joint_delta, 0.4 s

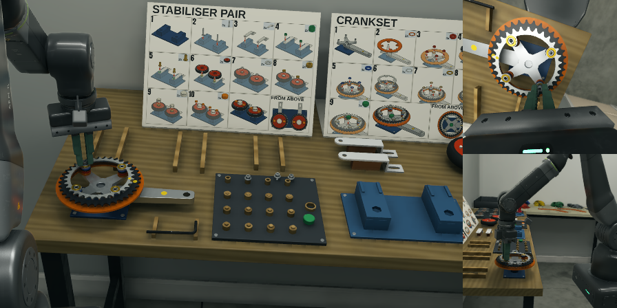R joints 0 34 100 0 47 165, 485 -66 79, 0 0 -100, -25 97 0, 9. Torso joints 478. Base. Camera -441 -231 737, 81 -11 -57, -10 -99 5

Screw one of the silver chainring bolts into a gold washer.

R500501500500500495515 B500500500
